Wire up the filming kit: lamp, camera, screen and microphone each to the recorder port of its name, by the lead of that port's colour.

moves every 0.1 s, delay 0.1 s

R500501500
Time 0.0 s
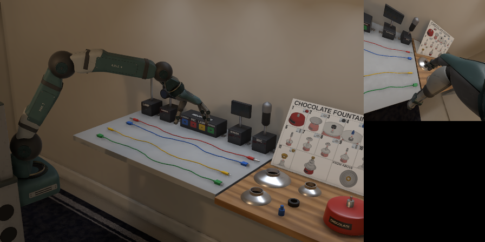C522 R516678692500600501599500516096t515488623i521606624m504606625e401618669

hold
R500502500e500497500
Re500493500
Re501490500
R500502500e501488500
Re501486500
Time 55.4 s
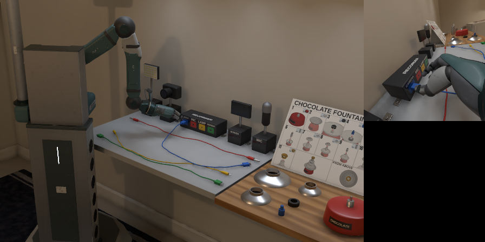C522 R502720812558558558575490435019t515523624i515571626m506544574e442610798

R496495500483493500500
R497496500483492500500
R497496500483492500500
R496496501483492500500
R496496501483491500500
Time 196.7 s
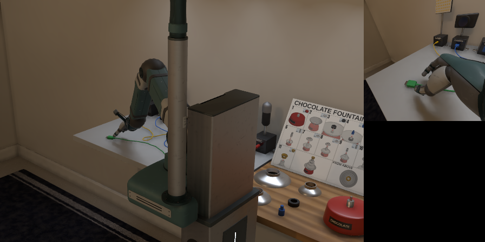C522 R431730782434571525534498594019t515523625i515571625m507543574e480630688

R488512504
R492512502
R494510502500499500500
R497506501
hold
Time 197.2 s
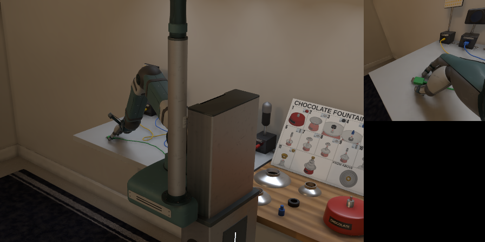C522 R425736784436573522530498595019t515523625i515571625m507543574e477637690

hold
R500503500
Rt499505500i500496500
hold
Rt499506500i500496500
Rt499506499i500496500
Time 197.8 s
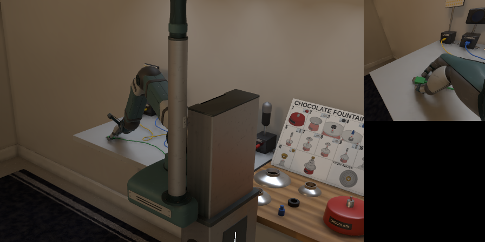C522 R424736784435573522530498595014t516527625i515568625m507543574e477637690

Rt499506499i500496500
Ri500495500
Rt498504500i500495500
Rt498501499i500498499
Rt499507498i501494498m500501499
Rt500512496i502489496m500500497
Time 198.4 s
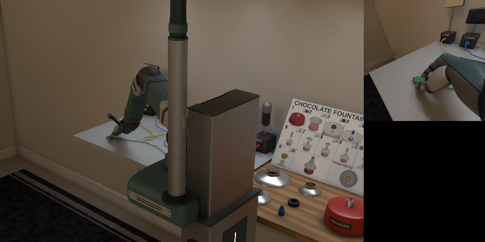C522 R424736784435573522530498595007t517531625i515563626m507543574e477637690

hold
Rt499512496i501489496m500500497
Rt499508498i501493498m500500497
Rt498504499i500496499m500500497
Rm500500497
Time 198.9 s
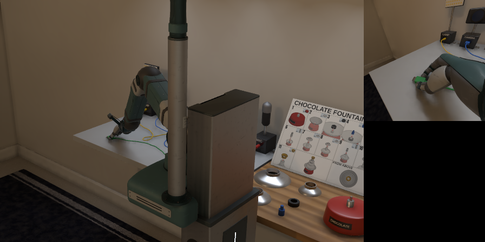C522 R425736784436573522530498595006t517532624i516563625m507543569e477637690

R500500500t499506499i501494499m500500497
R500493500t499508498i501492498m500500497
R503484501m500500497
R514477503500502500500m500501498
R528476506500504500500m500501498
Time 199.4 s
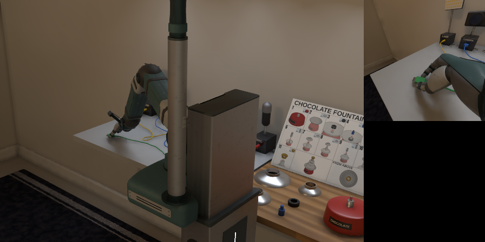C522 R425732784436573522530498595006t516532624i515563625m507544564e477635689

R542481508500506500500
R550485508500508500500
R553488507500508500500
R555489506500509500500
R555490504500509500500
